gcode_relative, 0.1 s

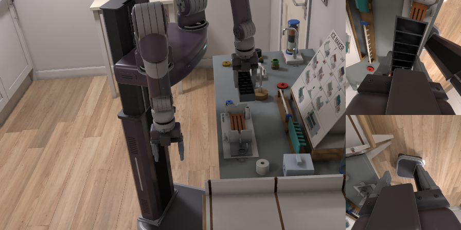R 175 -393 121, 0 0 -100, -94 -35 0, 74. L 322 34 182, 0 2 -100, -93 -35 0, 58. Base. Camera 694 -1330 993, -38 74 -55, 91 39 -11

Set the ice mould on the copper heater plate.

T1 G91 G1 X-0.2 Y-0.3 Z0.1
T2 G91 G1 X-2.8 Y-15.2 Z-15.3 A0.0 B0.1 C-0.2 S47.5
